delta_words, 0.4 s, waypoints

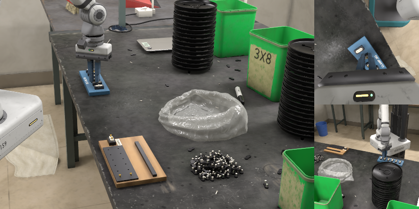R -195 580 1469, 0 100 0, -98 0 21, 9. Camera 1385, 1 42 91, 100 -3 0

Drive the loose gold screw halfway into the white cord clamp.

R right 0 close 9
